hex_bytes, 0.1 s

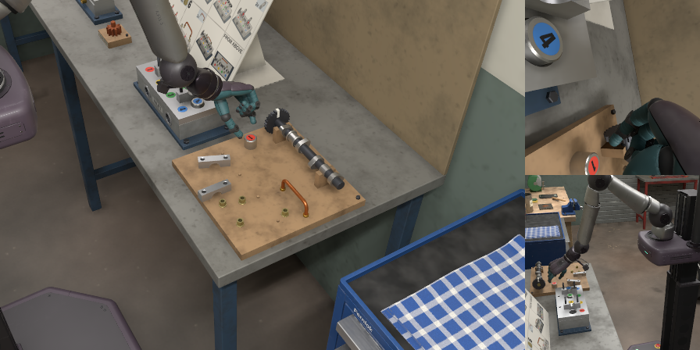R -10 916 1133, 45 86 -26, 50 0 87, 27, tips 15 18 124, 15 76 125, 6 44 74, -10 40 66, -21 39 60. Base. Camera 971, 2 69 73, 100 -3 0

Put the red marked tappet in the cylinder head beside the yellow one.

80B7FB84A800800800B6B800800800800800800800800800800800800800800800800800800
